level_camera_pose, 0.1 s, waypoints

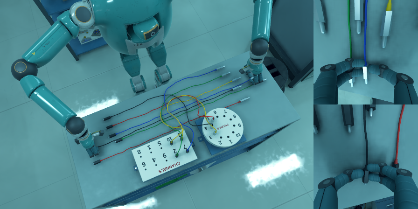R -381 1119 227, 4 98 -20, 38 -20 -90, 7, tips 0 -13 128, 12 11 130, -12 12 130. L 408 1120 572, 12 98 -14, -37 18 91, 7, tips 0 13 129, 12 -10 130, -12 -12 131. Base. Camera 1121, -7 93 37, 100 7 0
R405780307504598480538480410007t500500500i500500500m500500500 L602780393512598486463518591007t500500500i500500500m500500500 B500500500

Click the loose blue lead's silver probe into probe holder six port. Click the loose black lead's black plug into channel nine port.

R405776307504598480538481410003t500501499i500499499m500498499 L602776393512598486463518591000t500498499i500502499m500503499
